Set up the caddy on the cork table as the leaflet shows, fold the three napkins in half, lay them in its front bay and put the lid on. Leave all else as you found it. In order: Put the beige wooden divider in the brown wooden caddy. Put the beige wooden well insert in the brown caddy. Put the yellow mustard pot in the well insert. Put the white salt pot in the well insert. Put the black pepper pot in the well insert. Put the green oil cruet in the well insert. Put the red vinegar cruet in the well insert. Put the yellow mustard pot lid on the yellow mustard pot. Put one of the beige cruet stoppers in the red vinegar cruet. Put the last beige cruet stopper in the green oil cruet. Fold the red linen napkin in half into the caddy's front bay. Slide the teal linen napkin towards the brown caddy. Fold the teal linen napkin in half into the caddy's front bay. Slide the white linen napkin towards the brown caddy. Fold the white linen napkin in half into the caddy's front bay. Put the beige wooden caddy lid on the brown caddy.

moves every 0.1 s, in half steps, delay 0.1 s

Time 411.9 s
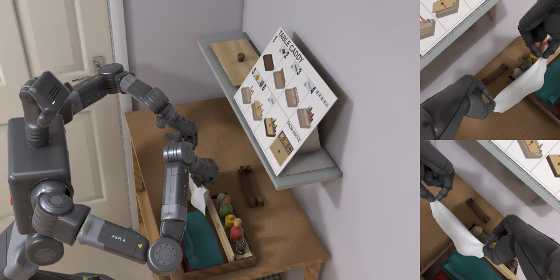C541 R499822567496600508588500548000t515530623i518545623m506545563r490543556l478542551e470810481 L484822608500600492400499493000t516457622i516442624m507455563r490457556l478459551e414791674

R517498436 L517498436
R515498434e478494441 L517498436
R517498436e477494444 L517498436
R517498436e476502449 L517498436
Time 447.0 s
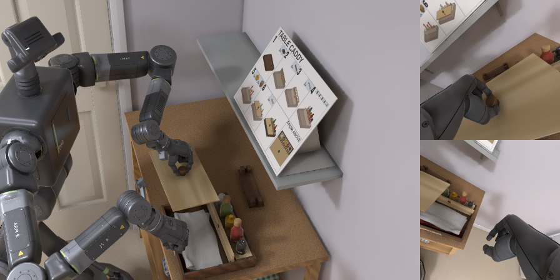C541 R477808493494600508599505510002t515534624i516560625m507544574r490540566l479539560e395782441 L480825583505600501409505459008t520470624i519440626m506455563r490457556l478458551e461759649

L512532432
L513532431
L513534431
L515534429
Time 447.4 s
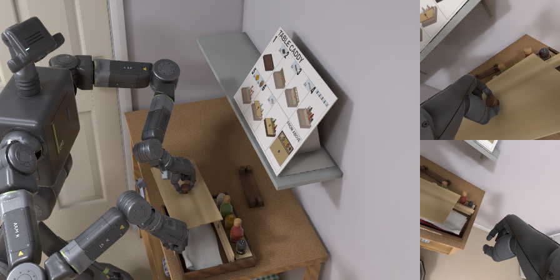C541 R476808493494600508599505510002t515534624i516560625m507544574r490540566l479539560e395782441 L483832569505600501409505459008t520470624i519440626m506455563r490457556l478458551e464765634

L516534431
L517532433
L516530438t501477492i501524489
L513526445
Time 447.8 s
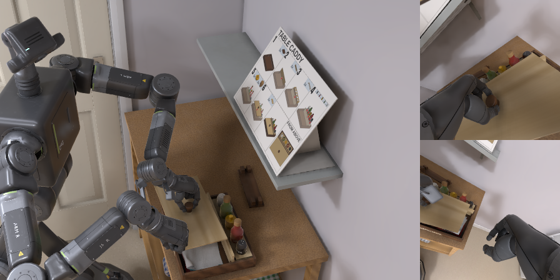C541 R476808493494600508599505510002t515534624i516560625m507544574r490540566l479539560e395782441 L487839556505600501409505459008t520470624i518440626m506455563r490457556l478458551e463769621

L510520459
L505514471i504523490
L503504486
Lt498477492i502524489
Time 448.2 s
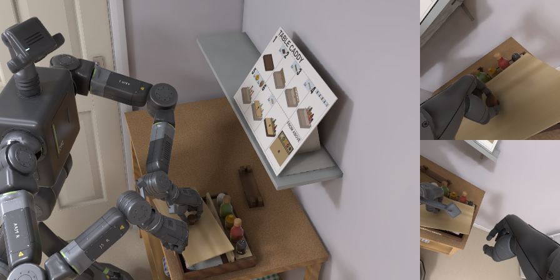C541 R476808493494600508599505510002t515534624i516560625m507544574r490540566l479539560e395782442 L489843549505600501409505459008t520470624i526440626m507455563r490457556l478458551e462772614

L498496501t500477492i494526487
Lt507478492
Lt509477492i502524490
hold
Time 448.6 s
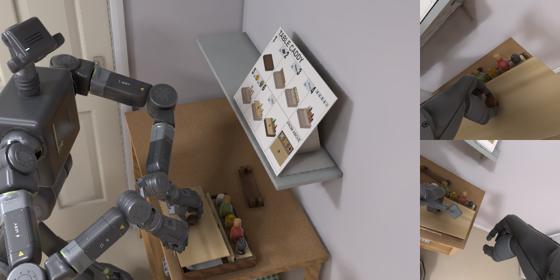C541 R476808493494600508599505510002t515534624i516560625m507544574r490540566l479539560e395782442 L489843549505600501409505459008t520471624i519440625m507455563r490457556l478458551e462772614

Lt501476492
L499498506i499525489
hold
hold
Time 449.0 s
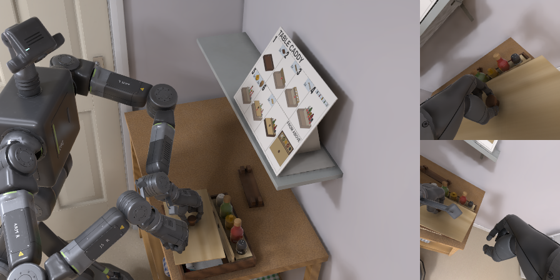C541 R476808493494600508599505510002t515534624i516560625m507544574r490540566l479539560e395782442 L489843549505600501409505459008t518470624i517440626m507455563r490457556l478458551e462772614

Lt504477492i503523490
hold
hold
L498498501500502500500t500477492
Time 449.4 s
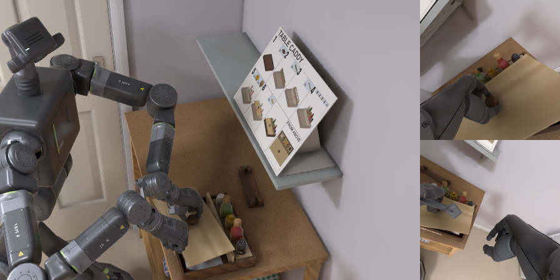C541 R476808493494600508599505510002t515534624i516560625m507544574r490540566l479539560e395782442 L489843549505600501409505459008t521470624i516440625m507455563r490457556l478458551e462772614

L498500501501506502500
L501502502501510502500
L501504502501512502500
L501506502501512502500
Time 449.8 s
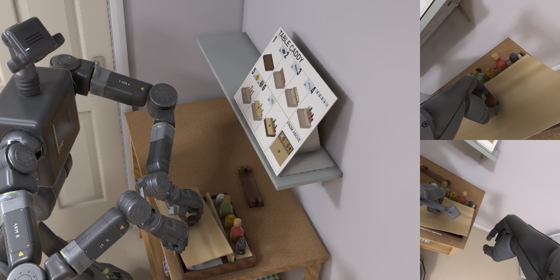C541 R476808493494600508599505510002t515534624i516560625m507544574r490540566l479539560e395782441 L489844549504600501407504464008t520470624i516440625m507455563r490457556l478458551e462772615

L501508502499512503500t499477492
L501512502499510503500
L501516502500506500500
L499520503500504500500
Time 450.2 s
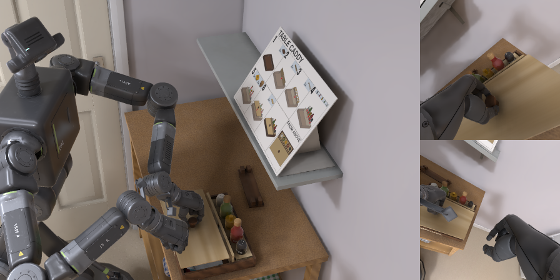C541 R476808493494600508599505510002t515534624i516560625m507544574r490540566l479539560e395782441 L490847549503600501405503470008t519470624i516440625m507455563r490457556l478458551e462772616

L501520502
L501518502500502500500
L501512502
hold
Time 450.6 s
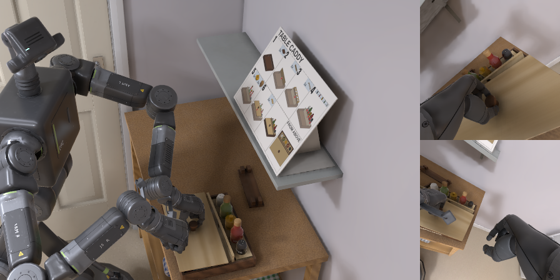C541 R476808493494600508599505510002t515534624i516560625m507544574r490540566l479539560e395782441 L490851549503600501404503472008t519470624i516440625m507455563r490457556l478458551e462774615

Lt499477492i504524490
hold
hold
hold
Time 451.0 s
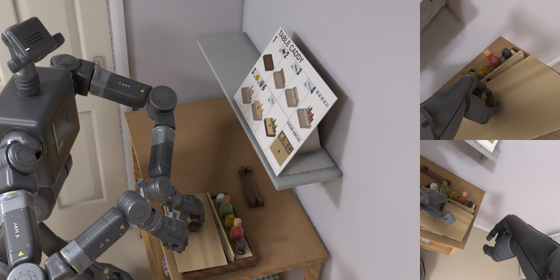C541 R476808494494600508599505510002t515534624i516560625m507544574r490540566l479539560e395782442 L490851549503600501404503471008t518470624i520440626m507455563r490457556l478458551e462774615

hold
Li500525489
hold
L499494503
L499494503499500498500t504478492i504524489
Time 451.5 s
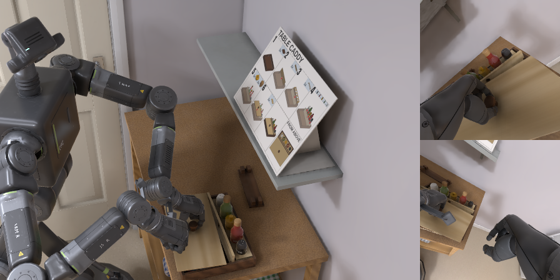C541 R476808493494600508599505510002t515534624i516560625m507544574r490540566l479539560e395782441 L490851549503600501404503471008t515470624i517440626m507455563r490457556l478458551e462774615

L500494504
L500496504497498499500
L502496503497496499500
L502496503
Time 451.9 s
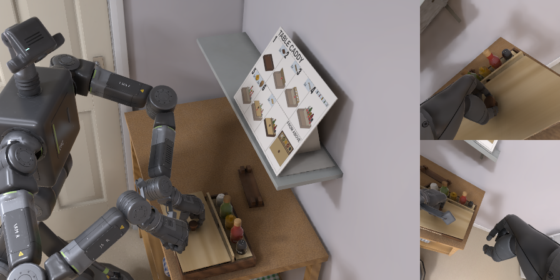C541 R476808493494600508599505510002t515534624i516560625m507544574r490540566l479539560e395782441 L491851549504600500404504471008t516470624i515440625m507455563r490457556l478458551e462774616

L502496503499496498500
L502496503499496498500
L504496502498496497500
hold
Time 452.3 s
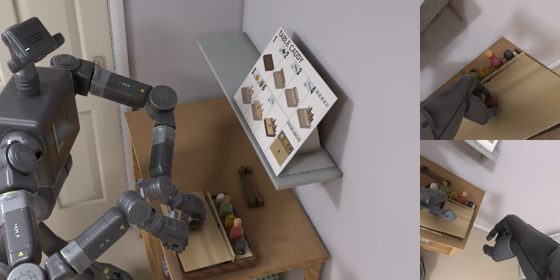C541 R476808493494600508599505510002t515534624i516560625m507544574r490540566l479539560e395782441 L491851549504600500405504468008t516471624i515440625m507455563r490457556l478458551e462774615

L502498503497496499500
L502498503
L502496503497496499500
L501496502
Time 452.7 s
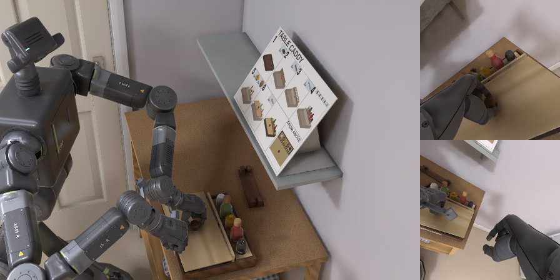C541 R476808493494600508599505510002t515534624i516560625m507544574r490540566l479539560e395782441 L492851549505600498406504466008t515471624i516440625m507455563r490457556l478458551e462775616

hold
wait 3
L498496501
L499498498499502498500t504476492i504523491
hold
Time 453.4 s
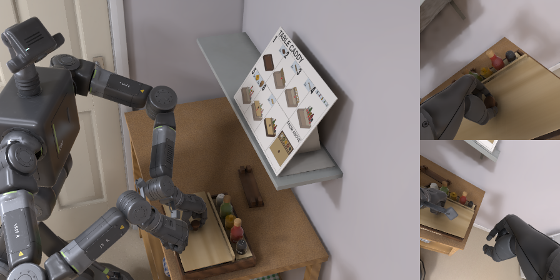C541 R476808493494600508599505510002t515534624i516560625m507544574r490540566l479539560e395782442 L492851549505600498406504466008t515471624i516440625m507455563r490457556l478458551e462775615

L497500499498502501500
Li499524489
L498502501
L499502503t506478492
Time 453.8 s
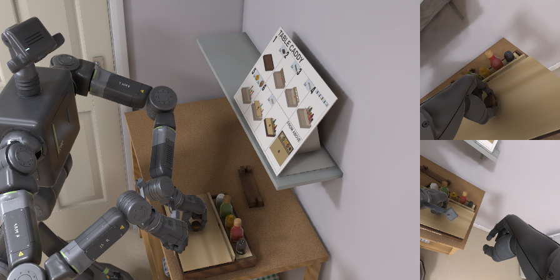C541 R476808493494600508599505510002t515534624i516560625m507544574r490540566l479539560e395782442 L492851549505600497406504467006t514469624i521441626m507455563r490457556l478458551e461775616

L499504503t506477491i504520491
L498506504t501484494i503514494
L497508502t498506503i498491504m500501511r500503510l501503509
Lt498502503i499495504
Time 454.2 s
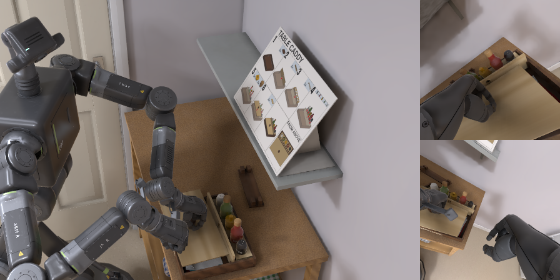C541 R476808493494600508599505510002t515534624i516560625m507544574r490540566l479539560e395782442 L492853549505600497406504467000t516461622i517451622m507455563r490457556l478459551e461776615

Lt499500502i499498502
Lt500496501i501504500
L498496501t500495500
L498488504
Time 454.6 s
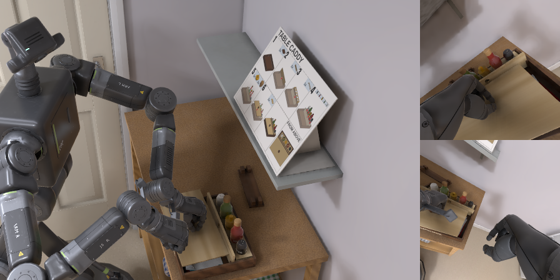C541 R476808493494600508599505510002t515534624i516560625m507544574r490540566l479539560e395782442 L492853549505600497406504467000t515461625i517448626m507456574r490460566l479461560e461776615

L498480504501500502500t501488496i502512496m500500499r500500498l500499499
L497470507502502503500t501489496m500500497r500500497l501500497
L494468509502502503500t500495498i500506498l501500497
L491472515502502503500t501496499i500504499m500500497r500500497l501500497
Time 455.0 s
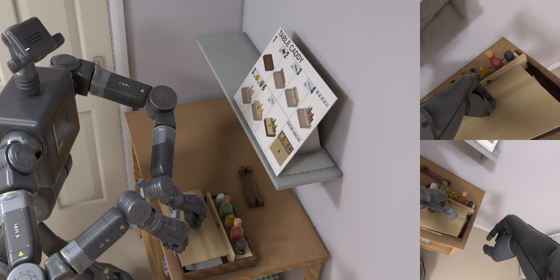C541 R476808493494600508599505510002t515534624i516560625m507544574r490540566l479539560e395782442 L492849549504600498405503468000t515460624i518450625m507456572r490460564l479461558e462773617

L488480522502500503500t501496499i500502499m500500497r500499498
L487484529502500503500t501495498i501503499m500500498l500499499
L487488532502500503500t501494498r500499499
L490492525502500503500
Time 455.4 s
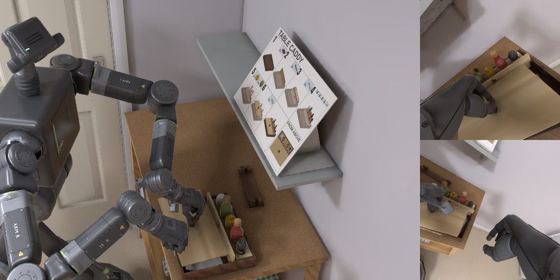C541 R476808493494600508599505510002t515534624i516560625m507544574r490540566l479539560e395782442 L490846553502600499405501468000t515460624i517448626m507456569r490459562l479461555e463771621

L492496517t500495499
Lm500500499
hold
Lt501496498
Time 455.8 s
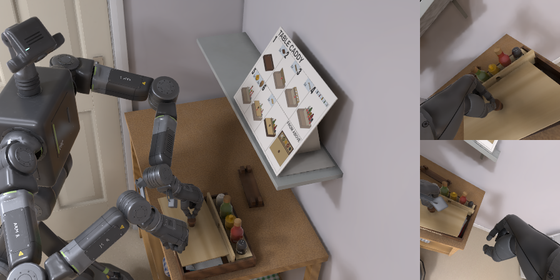C541 R476808493494600508599505510002t515534624i516560625m507544574r490540566l479539560e395782441 L488845556500600500405500468000t514459625i517448626m507456568r490459561l479460555e463770623

hold
hold
Lt500499499i500499500m500500501
Lt500512503i500487503m499501516
Lt500528503i501462502m498488540r500500501
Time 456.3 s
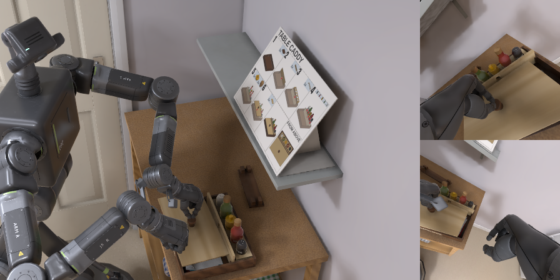C541 R476808493494600508599505510002t515534624i516560625m507544574r490540566l479539560e395782441 L489845556500600500405500468000t515462624i517445627m506457572r490459561l479460555e463770622

Lt501543501i504452499m499457553r500500502l500500502
Lt501537498i505466497m500445539r500499503l500501503
Lt500526496i505483497m502457516r500500502
Lt500514496i503489497m501479501r500500502l500500502
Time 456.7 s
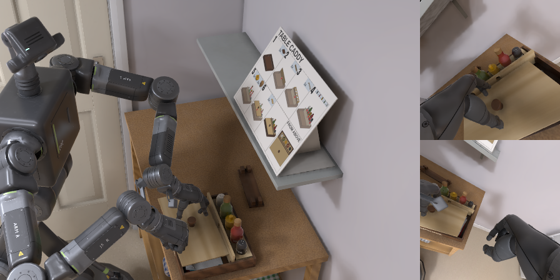C541 R476808493494600508599505510002t515534624i516560625m507544574r490540566l479539560e395782441 L489845556500600500405500468081t515503626i521401627m505412626r490459564l479461558e463770622

Lm501487499
Lt500503499r500501501l500500501
Li501499500r500501501
hold
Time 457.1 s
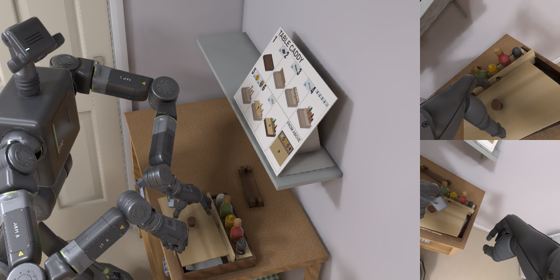C541 R476808493494600508599505510002t515534624i516560625m507544574r490540566l479539560e395782441 L489845556500600500405500468096t515513623i524393624m506394625r490460565l478461559e463770622

Lt500499500i500501500
Lt500489502i500505501m500506500
Lt500484501i500509500m500512500
Lt500484501i500509500m500513500
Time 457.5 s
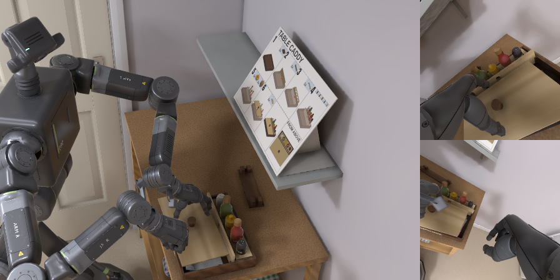C541 R476808493494600508599505510002t515534624i516560625m507544574r490540566l479539560e395782441 L489845556500600500405500468088t515503624i524402627m506400625r490460566l478461559e463770622

Lt500488500i500507499m500512500
Lt500488500i500508499m500512500
Lt500487500i500510500m500512500
Lt500489500i500511500m500512500
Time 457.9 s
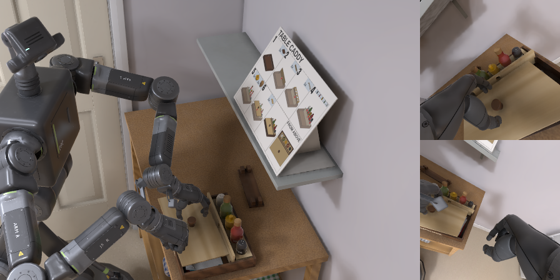C541 R476808493494600508599505510002t515534624i516560625m507544574r490540566l479539560e395782441 L489845556500600500405500468057t515487624i524413625m506416625r490460566l478461559e463770622

Lt500497500i500512500m500507500
Lt500498500i500505500m500505500
Lt500498500i500505500m500503500
Li500501500
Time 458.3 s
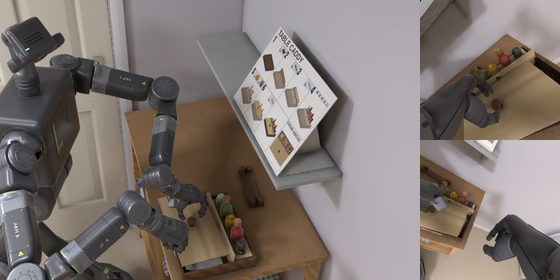C541 R476808493494600508599505510002t515534624i516560625m507544574r490540566l479539560e395782441 L489845556500600500405500468044t515482624i524423626m506424625r490460566l478461559e463770622

Lt500499500i500502500
Lt500497500i500502500m500502500
Lt500492499i500505499m500504499r500500498l501500498
L498500504t499500500i500501500m500501500r500500501l501500500
L498504504t500503500m500499500r500500501
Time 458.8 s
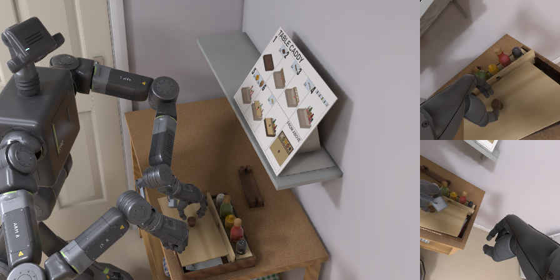C541 R476808493494600508599505510002t515534624i516560625m507544574r490540566l479539560e395782441 L489845556500600500405500468033t515476624i523428625m506428625r490460565l479461558e463770623

L499508506l500500501
L500510504t500502500
L499510503
L499514503
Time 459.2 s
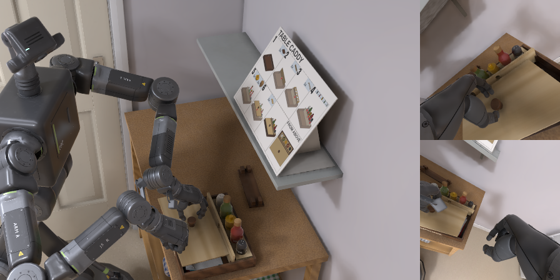C541 R476808493494600508599505510002t515534624i516560625m507544574r490540566l479539560e395782441 L489848556500600500405500468039t515481624i523426626m506426625r490460566l479461559e463771623

L498516504
L498518504
L498516504
L499516503
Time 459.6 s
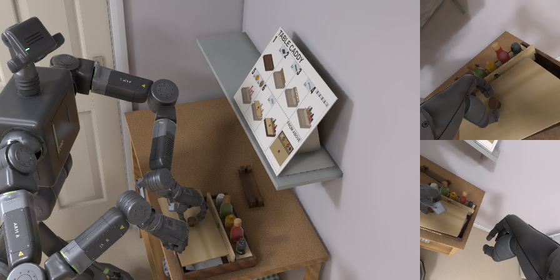C541 R476808493494600508599505510002t515534624i516560625m507544574r490540566l479539560e395782441 L489851557500600500405500468039t515481624i523426626m506426625r490460566l479461559e463773622

L498512501
L498510501
L498508501
hold
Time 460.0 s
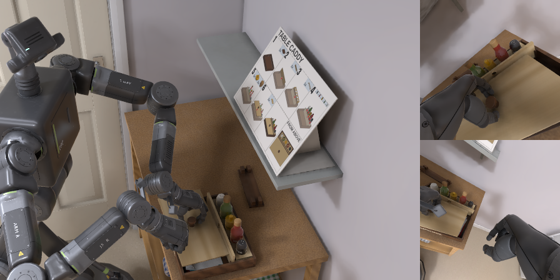C541 R476808493494600508599505510002t515534624i516560625m507544574r490540566l479539560e395782441 L489854557500600500405500468039t515481624i523426626m506426625r490460566l479461559e462775622

L498502501
hold
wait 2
Lt500497500i500503500m500502500
Lt500495500i500505500m500504500
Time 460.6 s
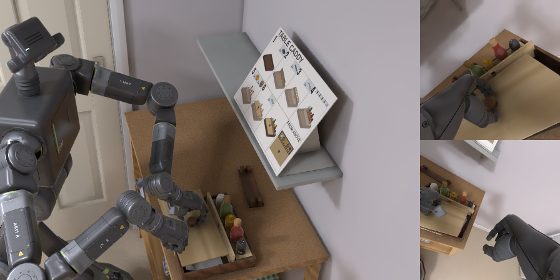C541 R476808493494600508599505510002t515534624i516560625m507544574r490540566l479539560e395782441 L489854557500600500405500468038t515480624i523427626m506426625r490460566l479461559e462775621

Lt500495500i500505500m500504500
Lt500496500i500506500m500504500
Lt500496500i500506500m500504500
Lt500496500i500506500m500504500
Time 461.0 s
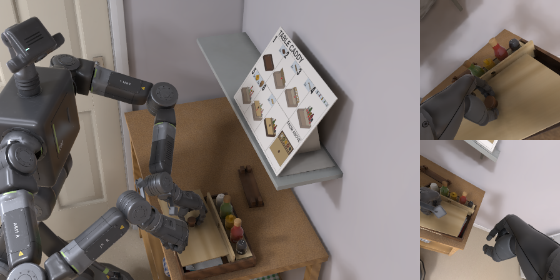C541 R476808493494600508599505510002t515534624i516560625m507544574r490540566l479539560e395782441 L489854557500600500405500468026t515474624i524434626m506432625r490460566l479461559e462775621

Lt500496500i500506500m500504500
Lt500496500i500506500m500504500
Lt500499500i500506500m500504500
Lt500501500i500501499m500504500
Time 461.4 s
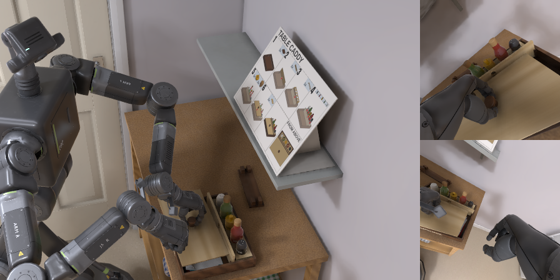C541 R476808493494600508599505510002t515534624i516560625m507544574r490540566l479539560e395782441 L489854557500600500405500468019t515472625i524440626m506437625r490460566l479461559e462775621

Lm500504500
Lm500504500
Lt500496499i500502500m500500499
Lt501490498i499505499m500502499r500500498l500500499
Lt501485496i499507498m500504498r500500497l501500497
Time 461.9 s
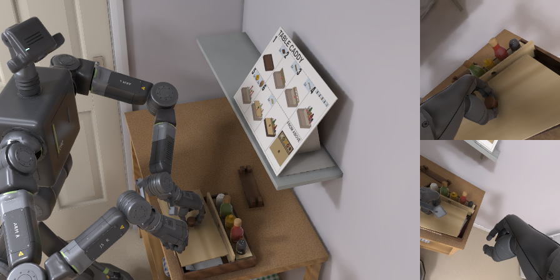C541 R476808493494600508599505510002t515534624i516560625m507544574r490540566l479539560e395782441 L489854557500600500405500468019t515473625i524440625m506440625r490460566l479461559e462775621

Lt501489497i499506498
Lr500500497l501499497
Lt500491498r500500497l500500497
Lr500500497
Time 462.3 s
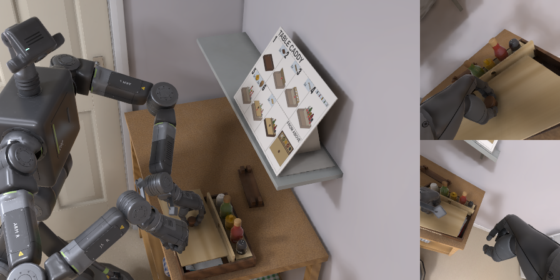C541 R476808493494600508599505510002t515534624i516560625m507544574r490540566l479539560e395782441 L489854557500600500405500468016t515470624i524441625m507439625r490460562l479461556e462775621

Lr500500497l500500498
hold
Lt501491498r500499497l500499498
hold
hold
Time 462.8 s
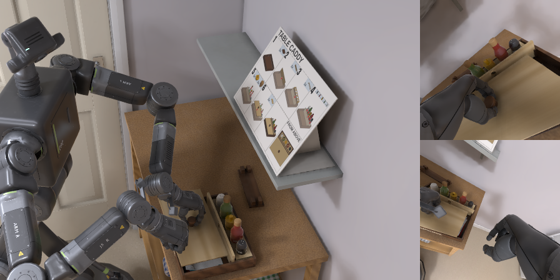C541 R476808493494600508599505510002t515534624i516560625m507544574r490540566l479539560e395782441 L489854557500600500405500468016t515471624i524441625m507439625r490459558l479460553e462775621

Lr499499499l500499499
hold
hold
Lr500499499l500499499
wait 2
L498496504
L498494504
L497490502
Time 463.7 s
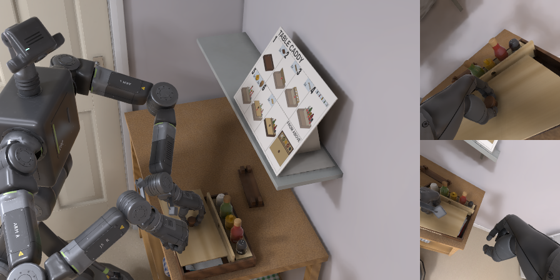C541 R476808493494600508599505510002t515534624i516560625m507544574r490540566l479539560e395782441 L489854557500600500405500468016t515471624i524441625m507439625r490458556l478458551e462775622

L498486501
L498486501
L498486501
L497486502
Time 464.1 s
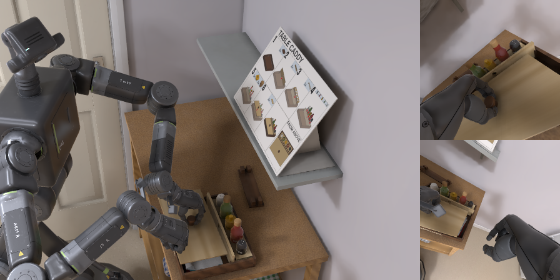C541 R476808493494600508599505510002t515534624i516560625m507544574r490540566l479539560e395782441 L488853557500600500405500468016t515471624i524441625m507439625r490458556l478458551e462774622

L497486502t501489498i498507498m499505498r500499500
L498488501t501488497i498508498m499506498
L498492501t502487496i498509497m499507497
hold
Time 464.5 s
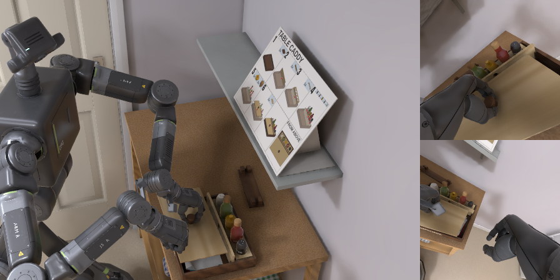C541 R476808493494600508599505510002t515534624i516560625m507544574r490540566l479539560e395782441 L488851557500600500405500468015t515470624i523441626m506440625r490457556l478458551e462773622

Lm500506497
Li499508497
hold
hold
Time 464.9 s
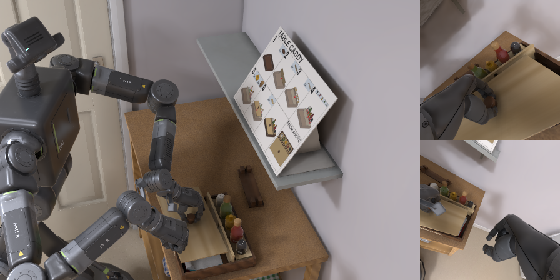C541 R476808493494600508599505510002t515534624i516560625m507544574r490540566l479539560e395782441 L488851556500600500405500468015t515471624i524442625m506440625r490457556l478458551e462773622

L498496501
L499496498
L500496496
L501496494499502498500
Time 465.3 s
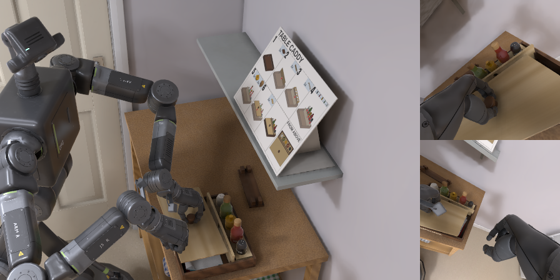C541 R476808493494600508599505510002t515534624i516560625m507544574r490540566l479539560e395782441 L488851556500600500405500468015t515470624i524442625m506440625r490457556l478458551e462773622

L502498492
L504498491
L503498489501502497500
L503496489
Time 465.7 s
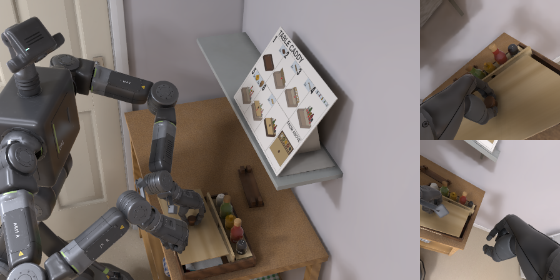C541 R476808493494600508599505510002t515534624i516560625m507544574r490540566l479539560e395782441 L489851554501600500405501469015t515470624i524442625m506440625r490457556l478458551e462773620

L503496489501502497500
L504496488499502498500
L504498488499504498500
L503498489t500487497
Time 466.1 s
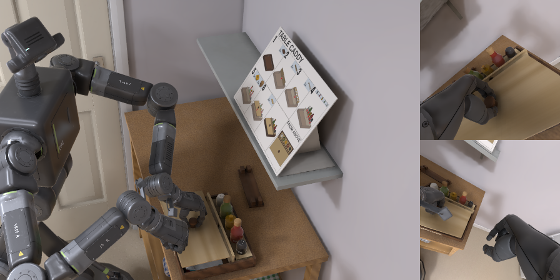C541 R476808493494600508599505510002t515534624i516560625m507544574r490540566l479539560e395782441 L490851551503600500404502471015t515470624i524442625m506440625r490457556l478458551e462773617

L502498492501502497500
L502498492
L503500493
L501500494499502498500
